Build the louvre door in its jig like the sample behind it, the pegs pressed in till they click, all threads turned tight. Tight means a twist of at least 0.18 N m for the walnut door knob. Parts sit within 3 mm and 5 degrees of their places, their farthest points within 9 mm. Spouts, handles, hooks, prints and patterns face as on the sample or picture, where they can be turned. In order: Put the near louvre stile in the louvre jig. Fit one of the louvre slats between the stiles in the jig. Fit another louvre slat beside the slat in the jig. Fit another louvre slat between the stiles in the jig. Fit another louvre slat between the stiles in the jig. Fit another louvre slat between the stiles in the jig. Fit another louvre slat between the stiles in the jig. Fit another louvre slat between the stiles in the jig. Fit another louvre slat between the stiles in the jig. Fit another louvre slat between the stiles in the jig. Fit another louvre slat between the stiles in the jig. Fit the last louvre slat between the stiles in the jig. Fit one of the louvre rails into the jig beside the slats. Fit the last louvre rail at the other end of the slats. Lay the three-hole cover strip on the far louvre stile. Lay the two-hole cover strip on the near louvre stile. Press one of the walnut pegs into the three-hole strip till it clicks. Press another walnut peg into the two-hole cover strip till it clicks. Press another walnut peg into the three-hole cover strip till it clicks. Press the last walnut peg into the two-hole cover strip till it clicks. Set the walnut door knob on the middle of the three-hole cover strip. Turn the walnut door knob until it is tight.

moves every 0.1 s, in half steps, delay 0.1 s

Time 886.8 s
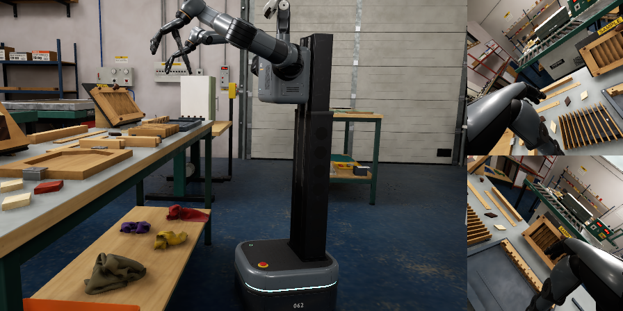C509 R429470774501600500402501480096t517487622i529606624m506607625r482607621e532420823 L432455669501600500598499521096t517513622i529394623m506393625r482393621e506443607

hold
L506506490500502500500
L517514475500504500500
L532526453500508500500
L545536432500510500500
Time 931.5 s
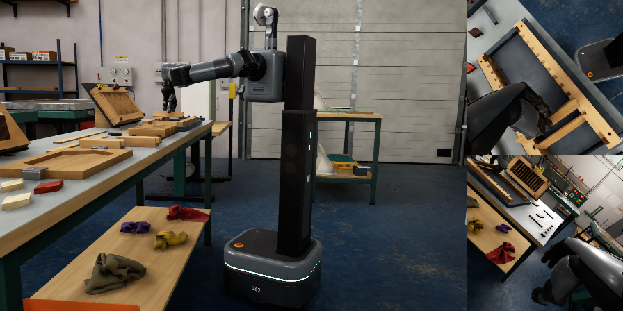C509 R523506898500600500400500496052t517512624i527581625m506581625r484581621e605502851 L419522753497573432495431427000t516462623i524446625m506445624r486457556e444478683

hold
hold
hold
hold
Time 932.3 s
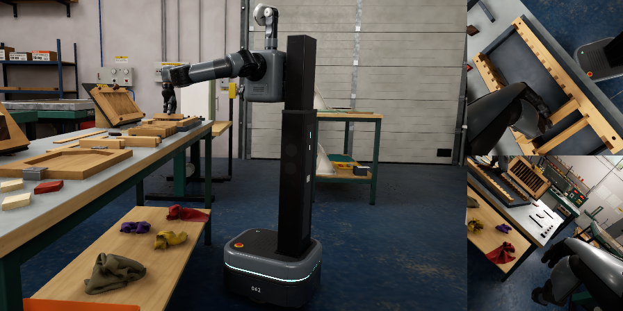C509 R523506898500600500400500496052t517512624i527581625m506581625r484581621e605502851 L419525753497572431494431428000t516462623i524446625m506445624r486457556e444478685

L500512496
L500512489
L499516482
L499522476
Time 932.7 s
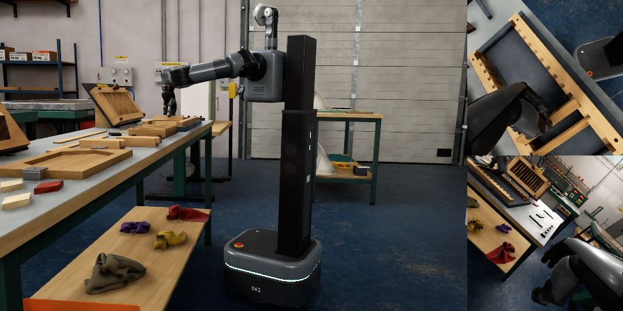C509 R523506898500600500400500496052t517512624i527581625m506581625r484581621e605502851 L419527752497572431494431428000t516462623i524446625m506445624r486457556e444479685

L498526473
L498524473
L498514484
L500504496
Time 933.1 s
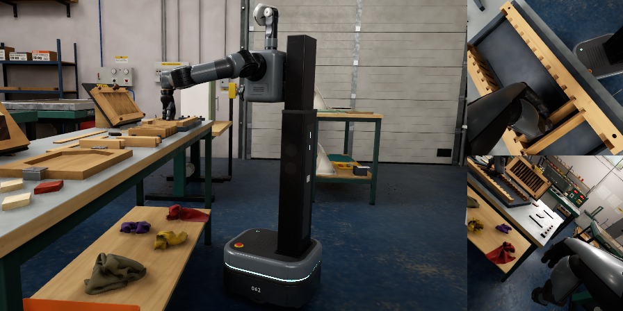C509 R523506898500600500400500496052t517512624i527581625m506581625r484581621e605502851 L419532747497572431495431428000t516462623i524446625m506445624r486457556e446480680

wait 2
Lt503482493i499512495m500508496
Lt501494498i500504498m500503498
L501498503t500501500i500499500m500499500
L500496504t500501500i500499500m500499500
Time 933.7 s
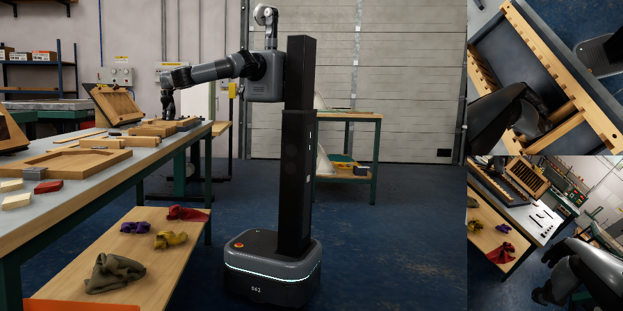C509 R523506898500600500400500496052t517512624i527581625m506581625r484581621e605502851 L419532747497572431494431428002t516463623i524445625m506444624r486457556e446480679

L500482511t500502500i500498500m500498500
L502466516t500502500i500498500m500498500
L501450509t500505500i501494500m500495500r500501502
L499444491503500499500t500504500i501494499m500495499r500501505
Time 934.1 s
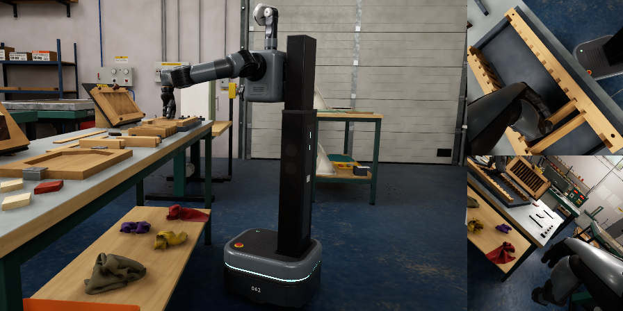C509 R523506898500600500400500496052t517512624i527581625m506581625r484581621e605502851 L419527749497572431494431428007t516465623i525441626m506441625r486457556e445479681

L502458460512500498500i500496499m500497500r500501505
L502478427520500499500t501501500r500501505
L499492402526500500500i500501500r500501505
L500500390529500497500r500501505
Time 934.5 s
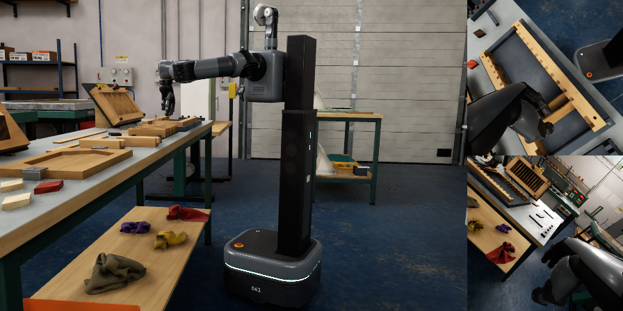C509 R523506898500600500400500496052t517512624i527581625m506581625r484581621e605502851 L419520739497579439494439421015t516468623i525437624m506438625r487458562e449474671

L501504388529500497500r500501504
L503506389529500497500
L503504393529500499500
L500504394529500499500
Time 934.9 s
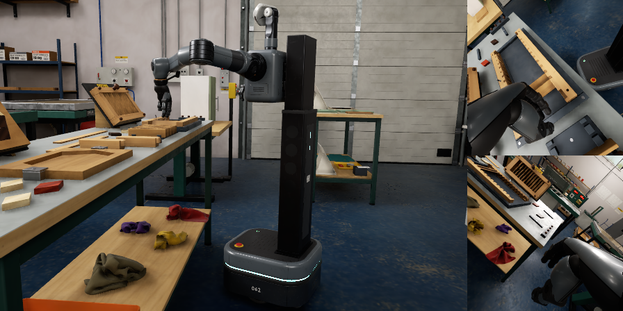C509 R523506898500600500400500496052t517512624i527581625m506581625r484581621e605502851 L419521715498591458493458409014t517469623i525438625m506438625r487460567e468455648

L498502406524500499500e561374519
L497504419522498500500
L497516440515498500500
L499532461510500498500
